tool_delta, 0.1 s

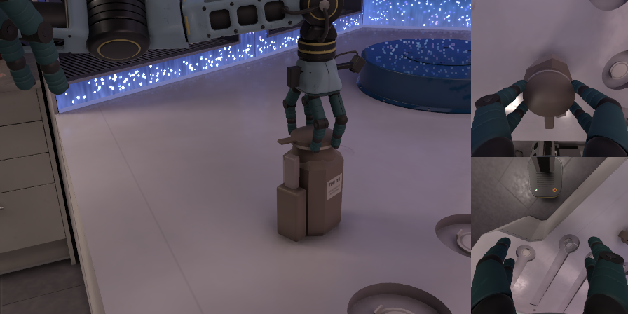R -199 121 374, 0 100 0, 39 0 92, 112, tips 19 -66 131, 19 66 131, -19 66 131, -19 -66 131. L 123 340 809, 0 100 0, 38 0 -93, 61, tips 19 38 130, 19 -40 131, -19 -39 131, -19 38 131. Camera 517, -1 42 91, 100 3 0

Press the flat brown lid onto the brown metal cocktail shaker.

R500500500 L499500501500500500492t500501500i500499500m500499500r500501500
